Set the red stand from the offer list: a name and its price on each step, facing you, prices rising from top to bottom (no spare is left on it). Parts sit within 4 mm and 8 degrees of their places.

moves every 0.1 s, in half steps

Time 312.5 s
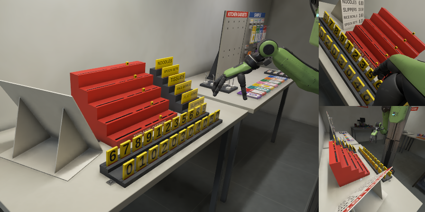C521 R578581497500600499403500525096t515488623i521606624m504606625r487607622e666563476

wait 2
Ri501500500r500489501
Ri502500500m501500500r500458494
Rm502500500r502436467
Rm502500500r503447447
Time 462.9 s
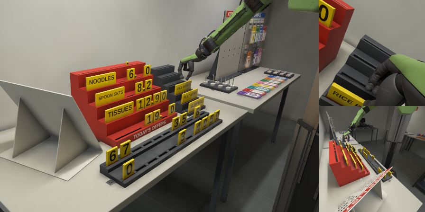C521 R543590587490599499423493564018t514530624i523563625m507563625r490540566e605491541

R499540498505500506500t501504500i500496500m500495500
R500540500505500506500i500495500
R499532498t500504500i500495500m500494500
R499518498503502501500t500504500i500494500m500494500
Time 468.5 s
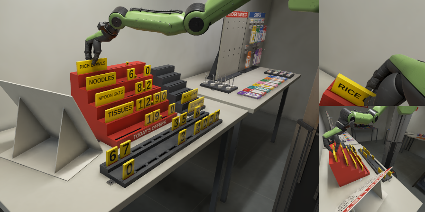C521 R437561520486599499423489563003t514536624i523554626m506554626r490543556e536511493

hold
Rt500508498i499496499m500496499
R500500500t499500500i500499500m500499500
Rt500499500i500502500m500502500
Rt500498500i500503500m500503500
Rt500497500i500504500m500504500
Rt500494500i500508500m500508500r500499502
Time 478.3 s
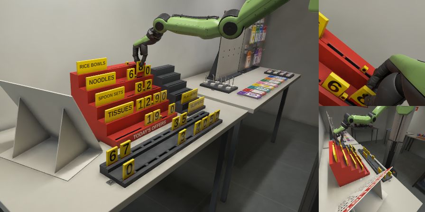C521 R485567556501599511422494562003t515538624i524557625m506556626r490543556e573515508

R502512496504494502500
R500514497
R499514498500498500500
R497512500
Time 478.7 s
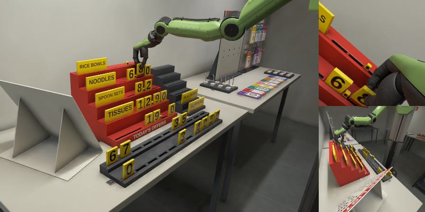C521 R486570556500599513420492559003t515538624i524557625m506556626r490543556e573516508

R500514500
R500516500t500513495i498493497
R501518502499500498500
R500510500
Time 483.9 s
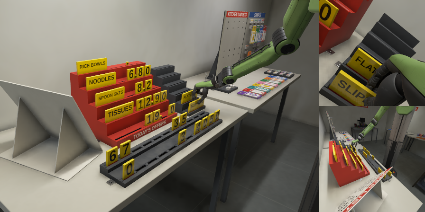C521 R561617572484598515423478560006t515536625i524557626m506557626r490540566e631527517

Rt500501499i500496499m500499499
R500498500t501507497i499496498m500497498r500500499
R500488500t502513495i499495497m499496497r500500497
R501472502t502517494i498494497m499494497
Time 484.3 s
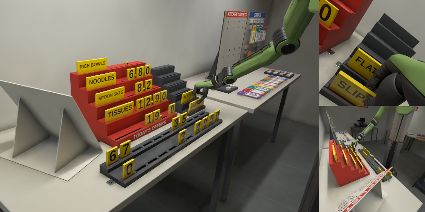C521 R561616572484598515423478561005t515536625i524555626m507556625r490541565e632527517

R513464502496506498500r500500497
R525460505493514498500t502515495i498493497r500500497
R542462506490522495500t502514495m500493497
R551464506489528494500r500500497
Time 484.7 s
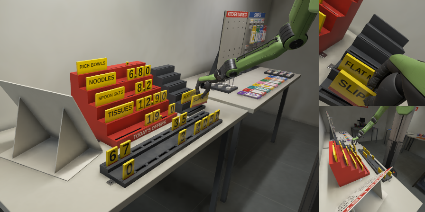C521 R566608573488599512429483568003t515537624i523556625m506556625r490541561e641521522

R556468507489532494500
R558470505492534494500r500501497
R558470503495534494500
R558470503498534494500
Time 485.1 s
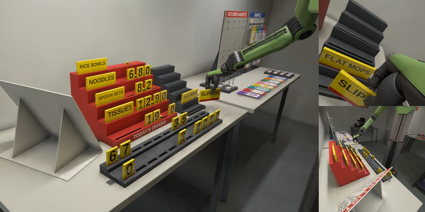C521 R578601575495600508447491584003t515537624i523556625m506556625r490541558e650512528

R559470501499534496500r500501498
R561470500502536496500
R560470499502536496500
R561472497506536498500
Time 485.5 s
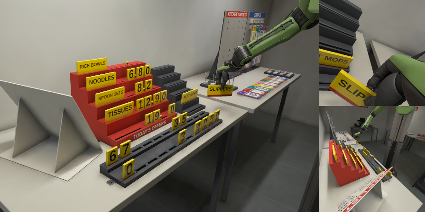C521 R591595575500600509470492595003t515537624i523556625m506556625r490542556e655502533

R563472496506534498500
R561472494507534499500
R559474494508532501500
R556476494510530502500
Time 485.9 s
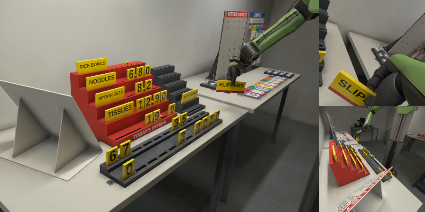C521 R604588575502599514494486599003t515537624i523556625m506556625r490542556e657493537

R546482495508524501500
R531488497507516502500
R516494497503508500500
R504498499
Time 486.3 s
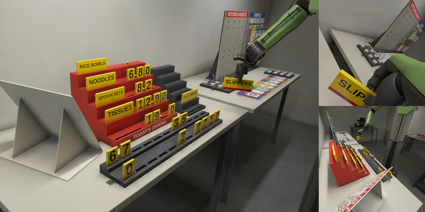C521 R611585574503598518507481598003t515537624i523556625m506556625r490542556e658489539

R500500500500502500500
hold
hold
hold
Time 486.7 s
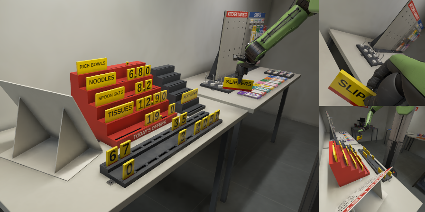C521 R611586574503598519508481598003t515537624i523556625m506556625r490542556e658489538

B501500505
B502500514
R499500498 B503500526
R496500498 B504500536
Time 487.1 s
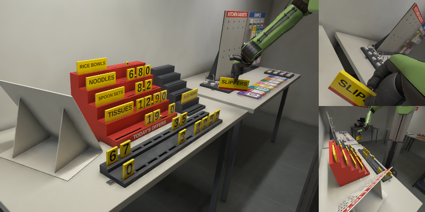C521 R603586573502598519503481598003t515537624i523556625m506556625r490542556e654489539

B505500545
R496498498 B506500553
B507500561
B508501568
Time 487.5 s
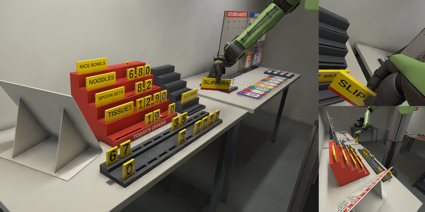C521 R577585566499598519487481597003t515537624i523556625m506556625r490542556e634489541

R497500499 B508501574
B509501578
B510501581
R501498497500498500500 B510501584
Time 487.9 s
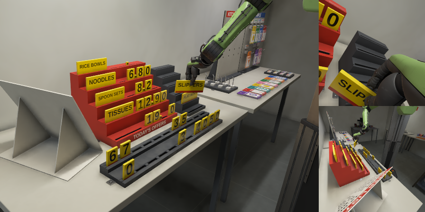C521 R546586552495598518468481593003t515537624i523556625m506556625r490542556e604489538

B510501584
B510501583
B510501581
B509501578
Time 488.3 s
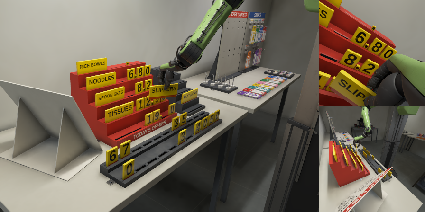C521 R510586524491598516444482581003t515537624i523556625m506556625r490542556e573489528

B508501573
B508501566
B507501559
B506500551
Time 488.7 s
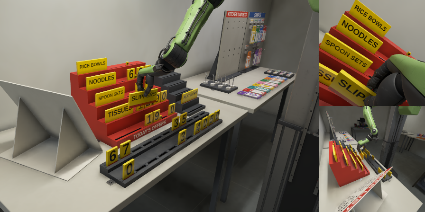C521 R490586499488598514430481569003t515537624i523556625m506556625r490542556e550489514

R502500502 B505500543
Rt501514495i499494498r500501500 B504500533
B503500523
B502500512
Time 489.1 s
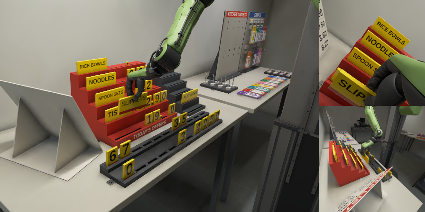C521 R483586486487598513424482562003t515537624i523556625m506556625r490543556e540489505

R503498503
hold
hold
R500500500500502500500
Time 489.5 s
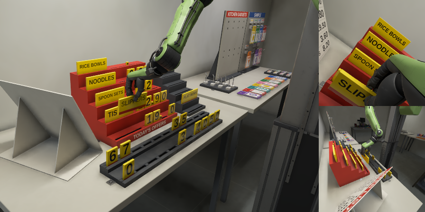C521 R483585486487598513424482562003t515538624i523556625m506556625r490543556e539488504

hold
hold
hold
R500502500
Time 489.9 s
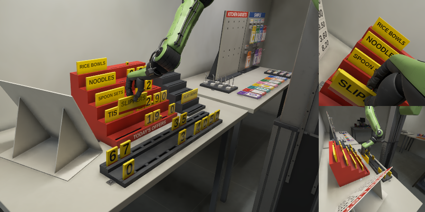C521 R483586486487598513424481562003t515538624i523556625m506556625r490543556e539489504

R500514500e500514500
R500532500e502532500
R502546499e504548499
R502554499e506556500
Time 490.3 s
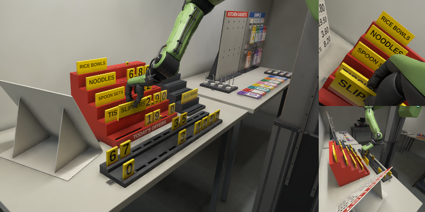C521 R483593486487598513424482563003t515538624i523556625m506556625r490543556e540495504

R502552500e504554499
R500548500e502548499
R500542500e498542500
R500534500e491530502
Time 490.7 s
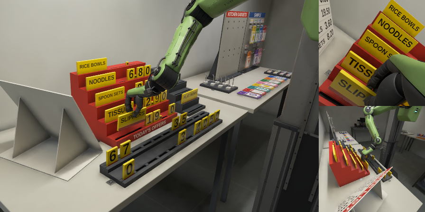C521 R483602486487598513424482563003t515538624i523556625m506556625r490543556e540506504

R502518500e491514502
hold
R500498498
hold
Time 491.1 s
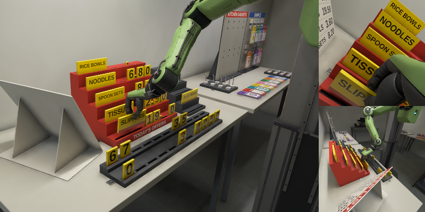C521 R483604486487598513424481562003t515538624i523556625m506556625r490543556e539508504

hold
R493506494498498500500
R486512488496498499500
R486516488496498499500
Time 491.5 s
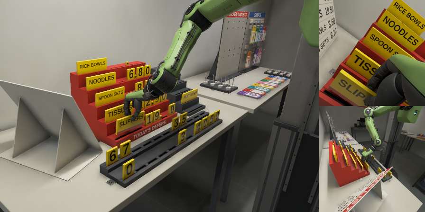C521 R481606485487599511424483562003t515538624i523556625m506556625r490543556e540510504

R491516494497498497500
R496514499
R498510500
R500508500
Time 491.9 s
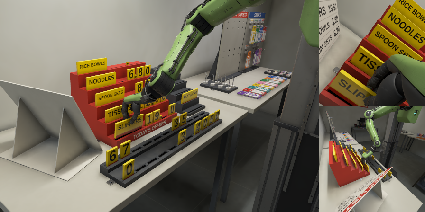C521 R480609484488599510423485562003t515538624i523556625m506556625r490543556e542514503

R500508502498500500500
R501510502498500500500
R503510505
R503508505500500498500
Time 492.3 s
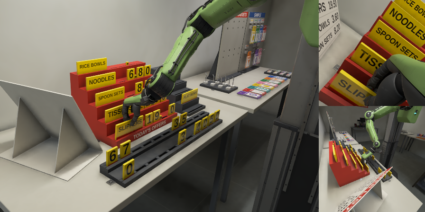C521 R480611485490599509423486562003t514538624i523556625m506556625r490543556e543515503

R501508502
R499510498498500500500
R497510495498500500500
R497506495m499492496
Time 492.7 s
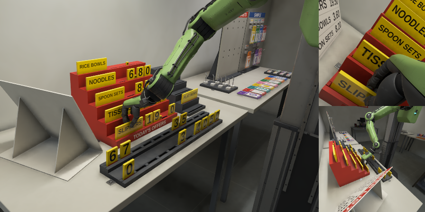C521 R480613485490599509423487562003t514538624i523556625m506556625r490543556e544517502

R499502498
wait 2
Rt501507498i500497499m500496498
R500500500t501500500i501500500m501500500
Rt500498500i500502500m500501500
R498496500t500497500i499503500m500503500
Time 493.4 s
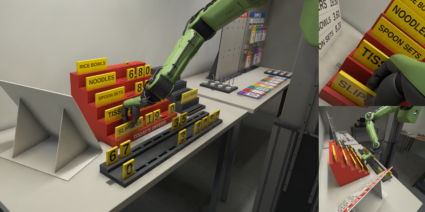C521 R480613485490599508423487562006t514536624i524557626m506557625r490543556e544518502

R500482500501500502500t500497500i500504500m499504500
R501466496503500505500t500495500i500505500m500506500r500499502
R501462478503498505500r500498506
R499466456503498505500t501497500i500503500r500497507
